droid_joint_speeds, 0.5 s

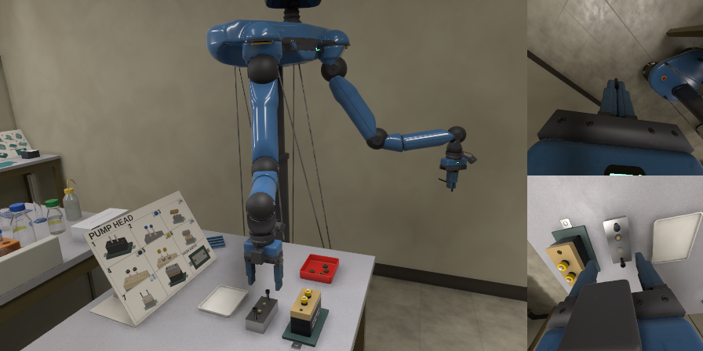R joints 46 17 78 0 -95 21, 399 -545 122, 1 1 -100, -92 -39 -1, 71. L joints 31 26 73 0 -99 116, 519 480 178, 0 0 -100, -55 -84 0, 5. Torso joints 790. Base. Camera 1031 -1117 659, -71 66 -26, 69 73 -4

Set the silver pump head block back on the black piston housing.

[0.05, 0.02, -0.20, 0.00, 0.19, -0.05, 0.25, 0.00, 0.00, 0.01, 0.00, 0.00, 0.00, 1.00, 0.000, 0.000, 0.000, 0.000]
